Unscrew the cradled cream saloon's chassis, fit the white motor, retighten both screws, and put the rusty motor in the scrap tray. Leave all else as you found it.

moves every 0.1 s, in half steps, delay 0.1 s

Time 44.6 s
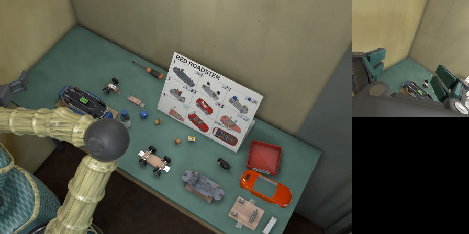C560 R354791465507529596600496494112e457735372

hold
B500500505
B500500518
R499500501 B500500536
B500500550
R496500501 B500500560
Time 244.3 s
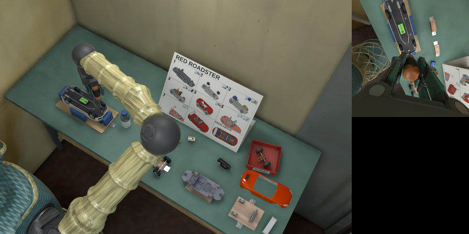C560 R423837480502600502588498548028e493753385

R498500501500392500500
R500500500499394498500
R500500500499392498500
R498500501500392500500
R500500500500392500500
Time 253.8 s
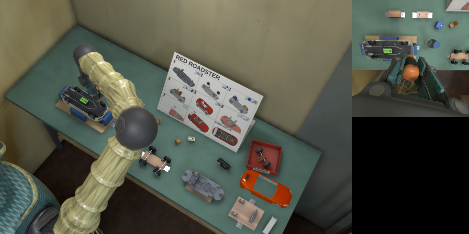C560 R423840480502600498564497424028e475738383

hold
hold
R500504500502494499500
R500502500502486499500
R500492500
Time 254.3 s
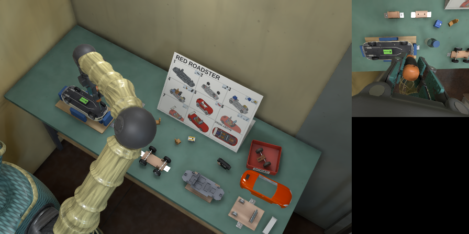C560 R423840480502600498564498424028e475738382

R499482503502492499500
R495482502501484497500
R489490505499470498500
R479494516500448500500
R472492521500426500500
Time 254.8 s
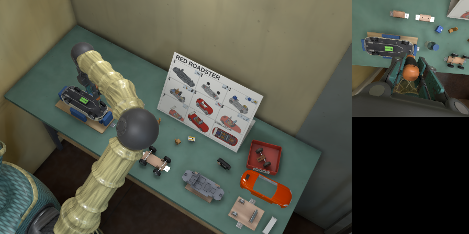C560 R422838480503600499576497435028e477739383

R466490522500410500500
R464490522500406500500
R462490523500404500500
R462490523501404502500
R462490523501404502500
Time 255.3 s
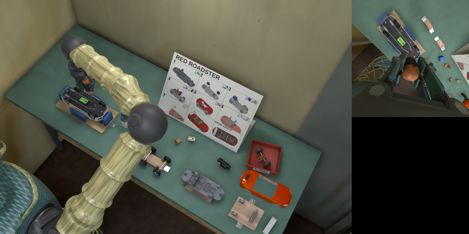C560 R413835486503600501599497511028e483749393

R463490525500402500500
R463494525500402500500
R463496525500404500500
R464498522500404500500
R464500522502404499500
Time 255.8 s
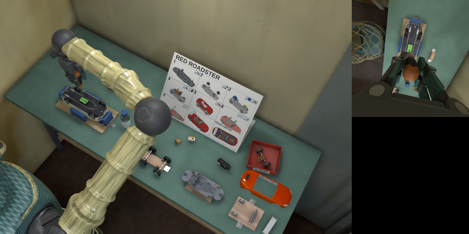C560 R402833493501600502551498586028e485762406

R462502523502404499500
R462504523500402500500
R463506525500404500500
R462508523500404500500
R464508522500402500500
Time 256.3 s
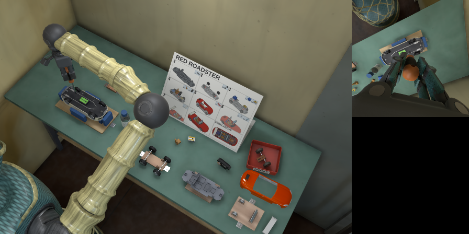C560 R392833500499600502462498592028e483774419

R464508522500402500500
R466506522502408499500
R468506521502418499500
R476504515500438500500
R484502509500460500500
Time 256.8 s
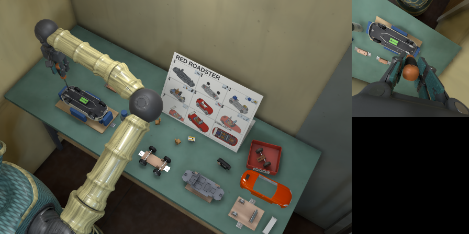C560 R383835506498600500405498530028e477786430

R493500503500482500500
hold
hold
R500500500
R500502500500498500500
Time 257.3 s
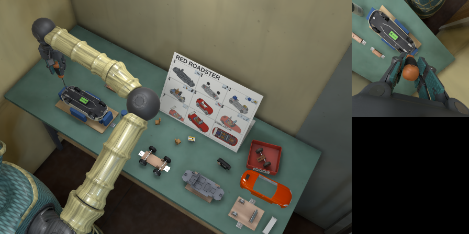C560 R380836507498600499401498512028e475788433

R500510500500494500500
R500520500500492500500
R500522500500494500500
R500518500500502500500
R500508500500530500500
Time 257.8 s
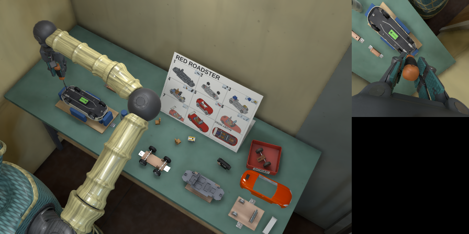C560 R380840507498600499400498507028e476790433

R500502500500560500500
R500502500500582500500
R500502500500596500500
R500502500500600500500
R500502500500600500500
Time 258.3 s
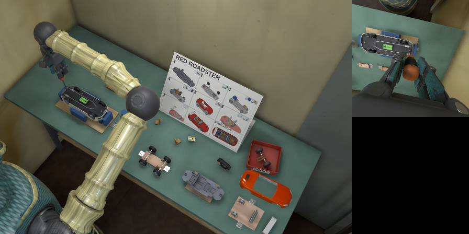C560 R381840507498600500427498569028e475784431

R500502500500600500500
R500502500500600500500
R498502501499600498500
R498502501499600498500e470446482
R500502500501600497500
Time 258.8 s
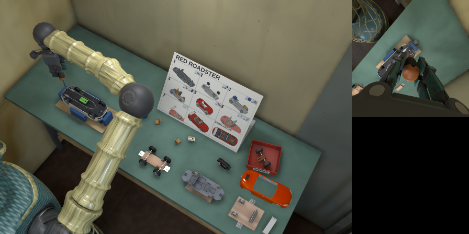C560 R381840507499600501514499599028e471772426

R500502500502600499500
R500502500502600499500
R500502500499600498500
R498502501499602498500
R500502500501600497500
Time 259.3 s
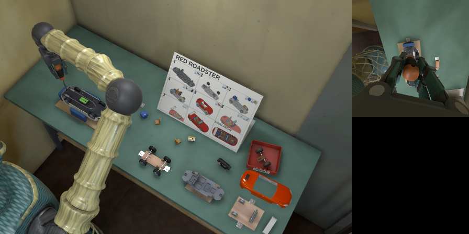C560 R381840507501600501589499546028e462759421

R500502500501600497500e448448477
R500502500499600498500
R500502500499600498500
R500504500501598497500
R500504500501600497500e434456479
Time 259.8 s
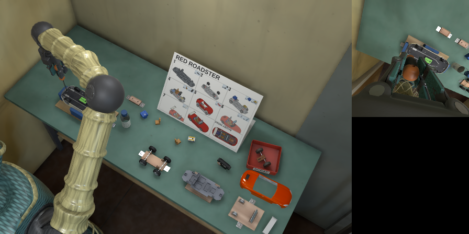C560 R381840507501600500588499453028e450747416

R498504501499600498500
R498504501499600498500
R497504499501594497500e428464479
R497504499501558497500
hold
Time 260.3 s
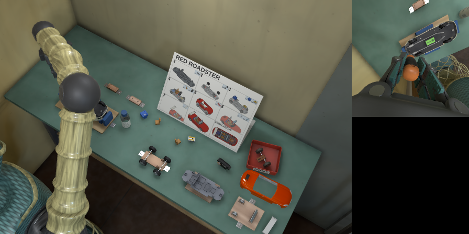C560 R381840507500600499519498402028e434736410

R501504502499502498500
hold
R500502500
R499492498
R499484498501492497500e522506501
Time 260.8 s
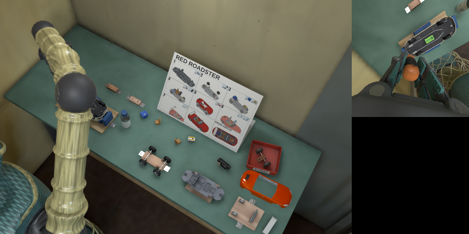C560 R381840507501600498515498401028e431735410

R500486500500458500500e558526514
R503492501501420502500
R501498502500402500500
R497496499500398500500
R497496499500394500500
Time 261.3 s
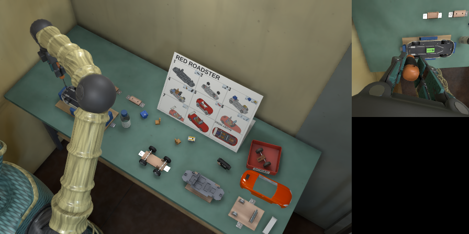C560 R381837507502600499568498427028e444742413

R503498501500392500500
R502498499500394500500
R498498501500394500500e544544520
R498500501500396500500
R500502500500394500500
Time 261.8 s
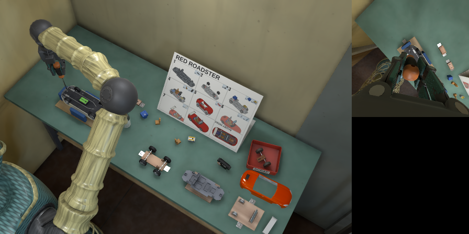C560 R381837507502600501598498520028e459755419

R500502500500400500500e525532513
R500500500500408500500
R497498499502408499500
R500500500502402499500
R503500501500396500500
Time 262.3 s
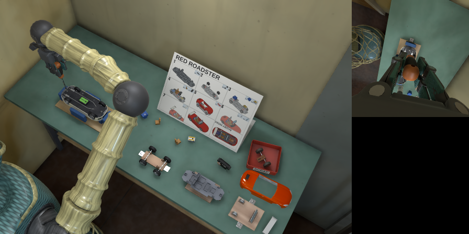C560 R380837507500600503542498591028e467765424

R500500500499394498500
R498500501499394498500
R498500501500392500500
R500500500500394500500
R500500500500394500500
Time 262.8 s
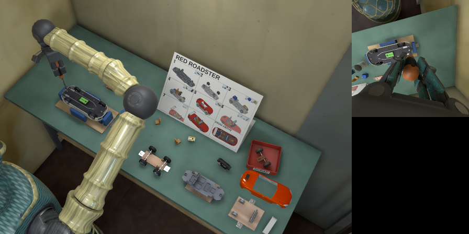C560 R381837507498600501445498584028e474779429

R499500498502394499500
R499502498502396499500
R500500500499396498500
R498500501499396498500
R498502501500414500500
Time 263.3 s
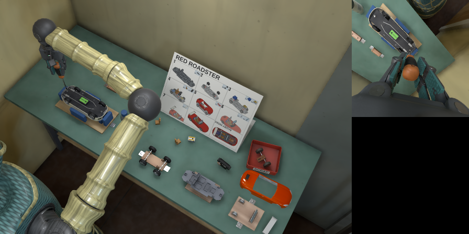C560 R381837507498600499400498499028e476790434

R499500498500454500500
hold
hold
hold
R500506500
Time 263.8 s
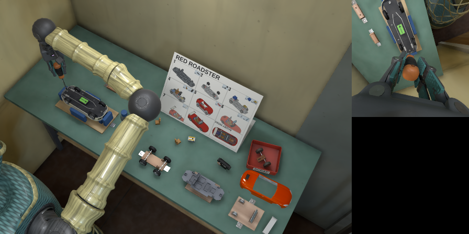C560 R380837507499600498405498469028e476794435

R500512500
R500516500
R500516500500506500500
R499510498500526500500
R500504500500550500500
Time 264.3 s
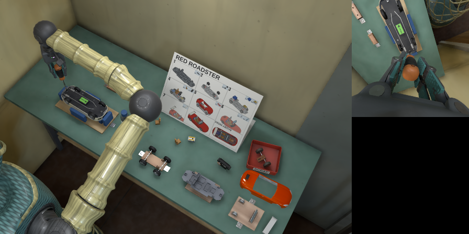C560 R380840507498600499404498473028e477795436

R500502500500576500500
R498502501500594500500
R498502501500600500500
R500502500500602500500
R500502500500600500500
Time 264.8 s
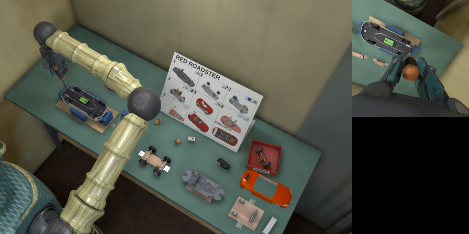C560 R380840507498600500414498551028e476788433

R500502500500600500500
R498502501500602500500
R498502501500602500500
R498502501500600500500
R498502501502600499500
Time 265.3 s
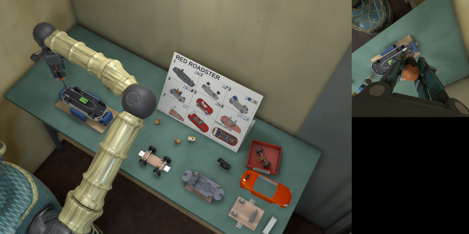C560 R380840507499600501492499600028e473777428

R498502501502602499500
R500502500502602499500
R501502502500600500500
R501502502500600500500
R498502501502602499500
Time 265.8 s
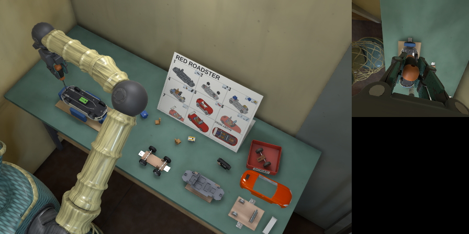C560 R381840507500600501577499563028e466765424

R498502501501602497500
R498502501501600497500
R500502500500602500500e451448478
R500502500502602499500
R500502500501602497500
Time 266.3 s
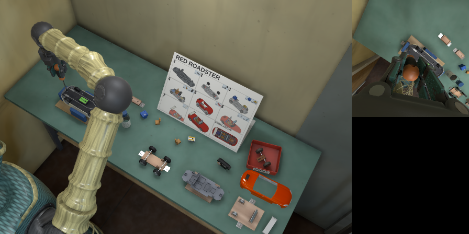C560 R381840507501600500596499472028e455752419

R498502501499602498500
R500502500500600500500
R500502500500600500500
R498502501499602498500
R498504501499600498500e423462479
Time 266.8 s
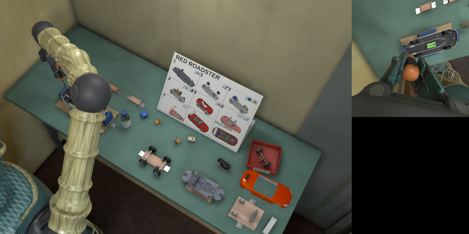C560 R381840507501600498531498405028e441740413

R497504499499594498500
R497504499501558497500
hold
R500504500500502500500
hold
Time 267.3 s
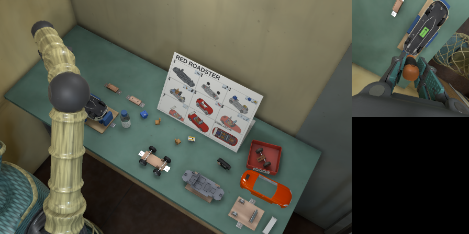C560 R380840507501600498477498403028e427734409

R500502500
R498492501e506502499
R497484499500492500500e528508503
R499486498500458500500e558522514
R502492499500420500500
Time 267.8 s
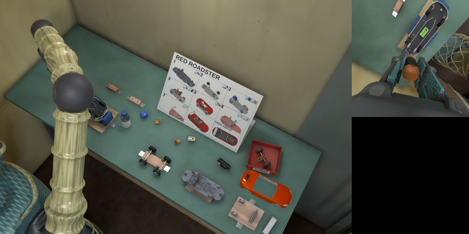C560 R380838507501600498483498402028e430735409

R501496502500402500500
R500496500500398500500
R500496500500394500500
R500498500500394500500
R501498502500396500500
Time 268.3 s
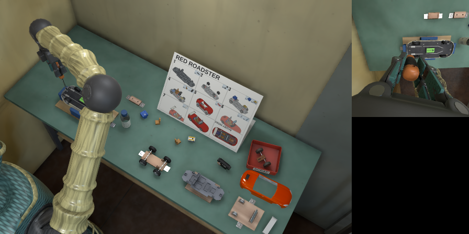C560 R380837507502600499570498429028e448745415

R500498500500396500500
R500500500500400500500e540540517
R500502500500406500500
R498500501500408500500e524526509
R500500500500402500500
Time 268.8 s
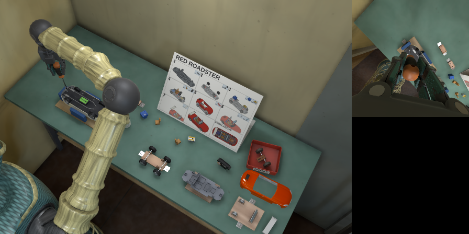C560 R380837507502600501599498516028e461757421

R499498498502396499500
R500500500502394499500
R500500500500394500500
R498500501500394500500
R501500502500394500500
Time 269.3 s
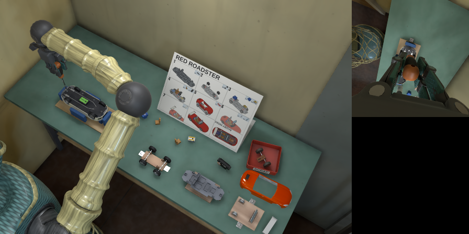C560 R380837507500600503540497591028e469768425

R500500500499394498500
R500500500499394498500
R498500501500394500500
R500500500500394500500
R500502500502394499500
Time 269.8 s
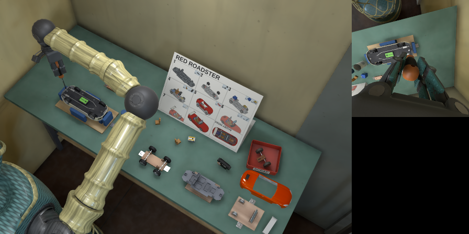C560 R380837507498600501444498583028e474782430

R497502499502392499500
R499500498500394500500
R500500500500416500500
R500500500500456500500
hold
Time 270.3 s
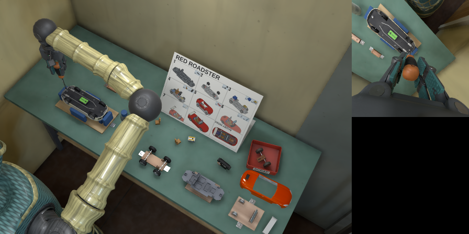C560 R380837508497600499400497509028e477792434

hold
hold
R500508500499498498500
R499514498
R499516498
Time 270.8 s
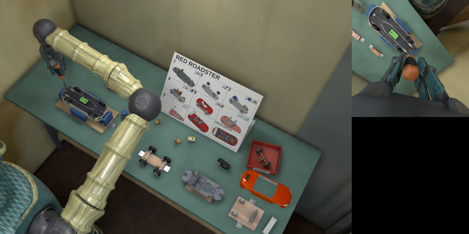C560 R380838507498600499400498507028e476793435

R501514497500504500500
R500510500500524500500
R500504500500550500500
R500502500500578500500
R500502500500598500500
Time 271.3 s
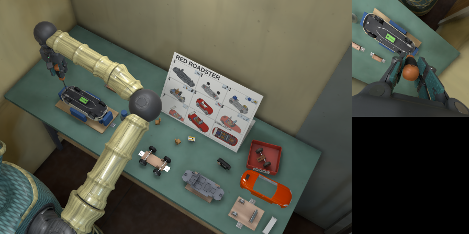C560 R380840507498600500406498533028e477792434

R500502500500604500500
R498502501500604500500
R498502501500606500500
R500502500500606500500
R500502500500606500500
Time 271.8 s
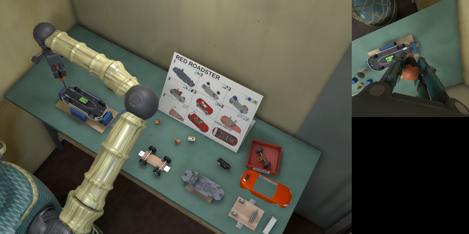C560 R380840507498600501476498597028e474781430

R500502500500606500500
R498502501499606498500
R498502501501606497500
R500502500501606497500
R500502500500606500500
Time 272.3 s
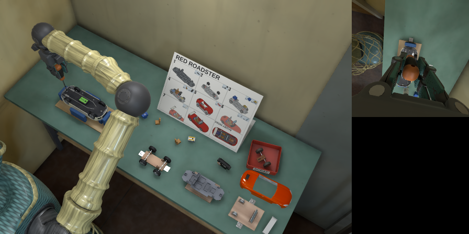C560 R380840507501600502569498572028e468768425

R501502502500606500500
R500502500501606497500
R498502501501606497500
R500502500499604498500
R500502500500606500500
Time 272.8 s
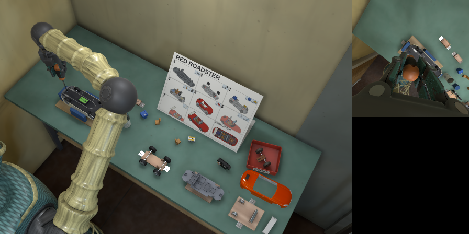C560 R380840507502600500598498480028e459755420

R500502500499600498500
R498502501499562498500
hold
hold
hold
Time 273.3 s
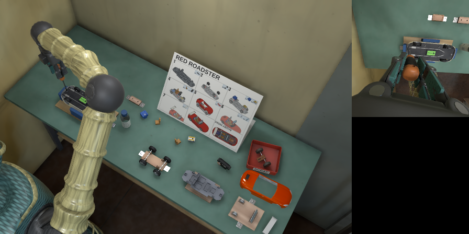C560 R380840507502600499571498429028e450747417

R500492500
R500484500501492497500
R500484500502454499500
R499490498500412500500
R503498501500394500500e546544519
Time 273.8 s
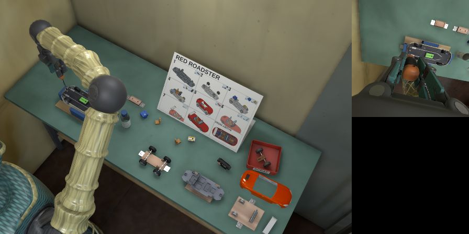C560 R380838507503600500586498448028e452748417

R501498502500392500500
R498496501500392500500
R500496500500392500500
R502500499500394500500
R500500500500394500500
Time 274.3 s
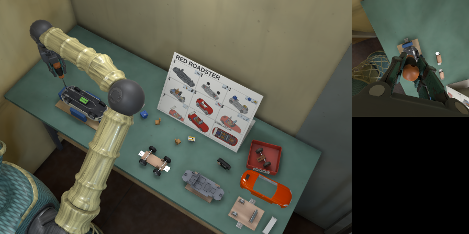C560 R381837507501600502588498547028e464761422

R498500501500392500500
R501500502500394500500
R500500500502394499500
R500500500502396499500
R500500500499398498500
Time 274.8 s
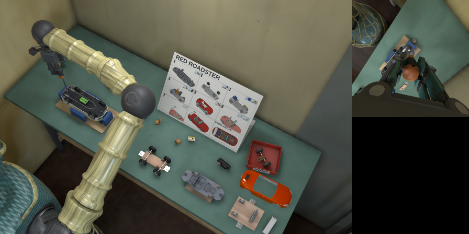C560 R381837507499600503506497600028e472775427

R498500501499398498500
R498500501500396500500
R500500500500400500500
R500500500500430500500
R499500498500470500500
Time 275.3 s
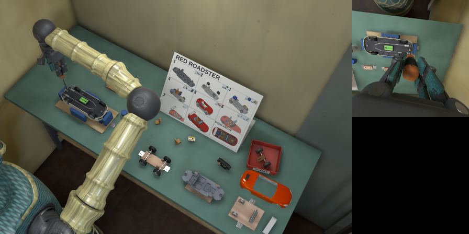C560 R381837508498600501423498564028e476787432

hold
hold
R500506500
R499514498500502500500
R499518498
